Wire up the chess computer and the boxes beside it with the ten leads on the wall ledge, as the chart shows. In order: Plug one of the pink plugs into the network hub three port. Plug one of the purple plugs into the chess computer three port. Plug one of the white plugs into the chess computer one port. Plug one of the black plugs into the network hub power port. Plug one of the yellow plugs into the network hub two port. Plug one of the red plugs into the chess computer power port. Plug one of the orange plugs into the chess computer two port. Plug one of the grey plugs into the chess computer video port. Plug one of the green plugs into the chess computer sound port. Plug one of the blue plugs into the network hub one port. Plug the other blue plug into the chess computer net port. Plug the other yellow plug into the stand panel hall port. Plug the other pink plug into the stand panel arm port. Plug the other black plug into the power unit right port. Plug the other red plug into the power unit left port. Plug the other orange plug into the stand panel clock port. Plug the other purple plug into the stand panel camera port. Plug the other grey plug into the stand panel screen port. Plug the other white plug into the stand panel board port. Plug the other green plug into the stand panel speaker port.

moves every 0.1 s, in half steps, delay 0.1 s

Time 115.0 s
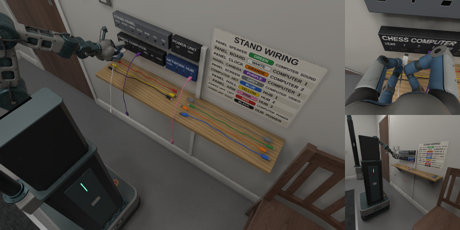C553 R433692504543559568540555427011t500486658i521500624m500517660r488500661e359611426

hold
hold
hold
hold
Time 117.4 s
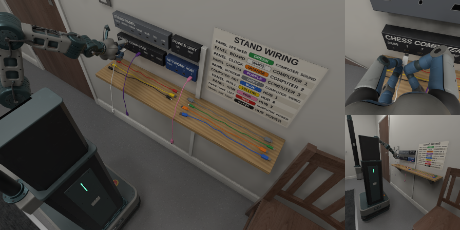C553 R434692506530564571550553431011t500486658i521500624m500517660r488500661e365612427

hold
hold
hold
hold
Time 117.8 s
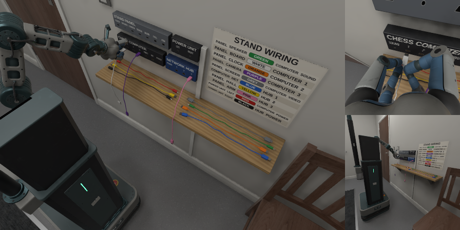C553 R433692506529564571551552432011t500486658i521500624m500517660r488500661e366612427

hold
hold
hold
hold
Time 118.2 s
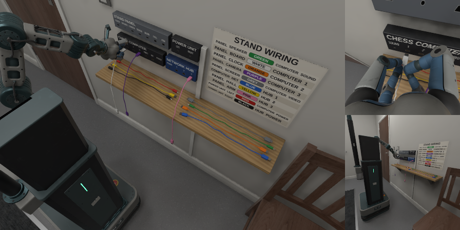C553 R433692506529564571551552432011t500486658i521500624m500517660r488500661e366612427

hold
R503500503
R505498506500498500500
R508498509
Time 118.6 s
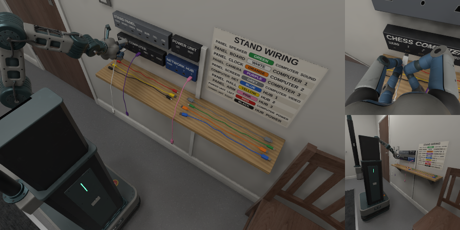C553 R434692506529564571551552432011t500486658i521500624m500517660r488500661e366612427

R508500509
R506500510
R505498509
R505500506
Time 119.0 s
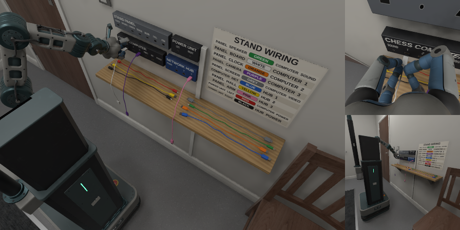C553 R435692508528564571552552432011t500486658i521500624m500517660r488500661e368613428

R506500508
R505500509
R505498509
hold
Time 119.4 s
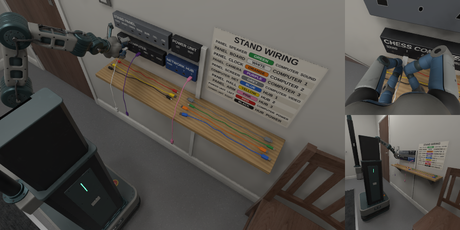C553 R436692509528564571551552432011t500486658i521500624m500517660r488500661e369613429

hold
hold
hold
hold
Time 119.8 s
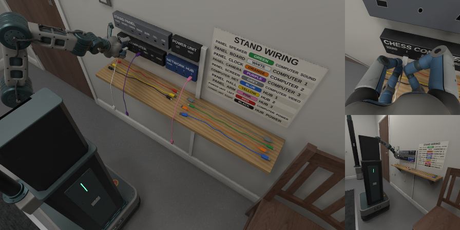C553 R436692509528564571551552432012t500486658i521500624m500517660r488500661e369613429

hold
R504500507
R506500510
R509498514
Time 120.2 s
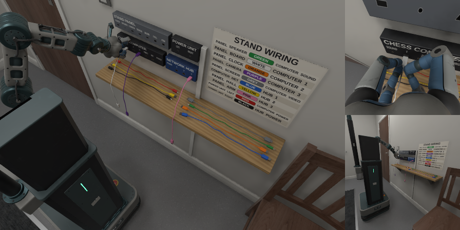C553 R436692509528565571551552432012t500486658i521500624m500517660r488500661e369613429

R508498516
R510498518
R510498518
hold
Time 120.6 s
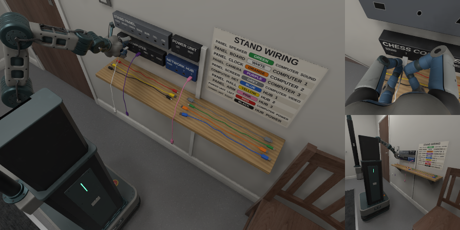C553 R437692510528565571551552432012t500486658i521500624m500517660r488500661e370614430

hold
R502500506
R498500501
R498500501
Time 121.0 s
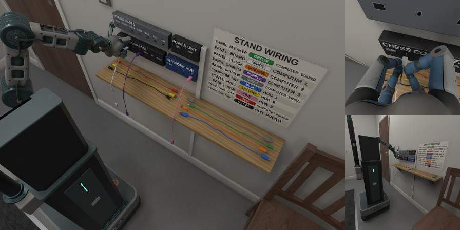C553 R437692510528565571551552432012t500486658i521500624m500517660r488500661e370614429

hold
R500500500
hold
Rm500505500r495500500
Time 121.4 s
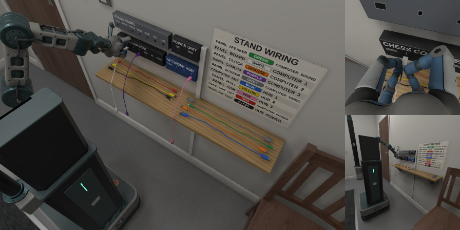C553 R437692510529564571552552432012t500486658i521500624m500517660r488500661e369614429

Rm500506500r494500500
Rm500506500r494500500
Rm500507500r494500500
Rm500504499r494500500
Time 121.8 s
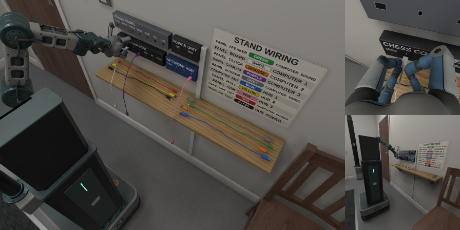C553 R437692510529564571552552432017t500487658i521500624m500522660r484500661e369614429

Rr494500500
Rm500501498r494500500
Rr494500500
Rr494500499
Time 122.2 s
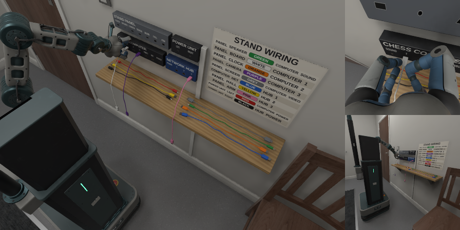C553 R437692510528564571552552432021t500487658i521500624m500526658r476500661e370614429

Rr495500499
Rr498500499
Rr501500498
Rr503500498
